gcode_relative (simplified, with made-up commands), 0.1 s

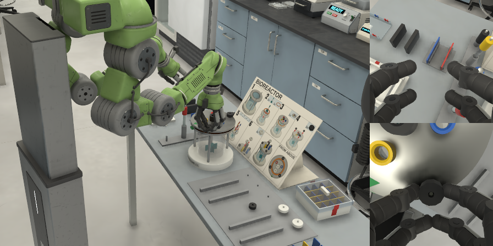R 462 -79 188, -1 0 -100, 42 -91 0, 20, tips 19 -18 147, 18 18 146, -18 7 142, -18 -5 142. L 535 225 246, 64 17 -75, 25 -97 0, 32, tips 18 24 147, 18 -24 147, -18 -25 147, -18 24 147. Base. Camera -481 -1223 1033, 51 71 -49, 82 -57 3

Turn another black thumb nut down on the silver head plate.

T1 G91 G1 X-0.1 Y1.6 Z-0.1 A0.0 B0.1 C-5.9 S5.4
T2 G91 G1 X0.0 Y0.0 Z0.0 A0.0 B0.0 C0.0 S32.3
